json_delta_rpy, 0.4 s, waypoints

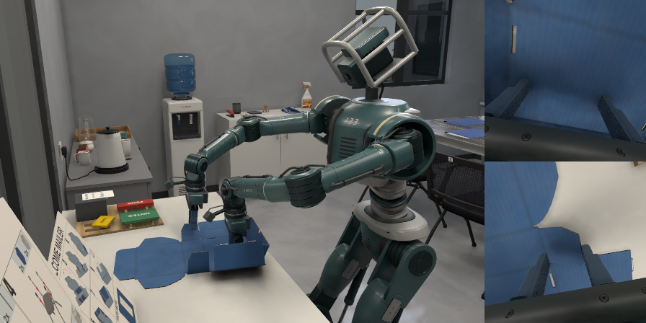R 580 -150 48, 10 -2 -99, 0 -100 2, 48. L 467 29 15, 0 0 -100, 0 -100 0, 100. Base. Camera 695 1235 635, -20 -94 -26, -98 21 -2

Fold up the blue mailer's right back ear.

{"right": {"position": {"x": 0.8, "y": -19.8, "z": -35.3}, "rotation": {"roll": 7.7, "pitch": 0.3, "yaw": 0.3}, "grip": 0.40}, "left": {"position": {"x": 0.0, "y": 0.0, "z": -14.0}, "rotation": {"roll": -0.3, "pitch": 0.3, "yaw": -0.1}}}
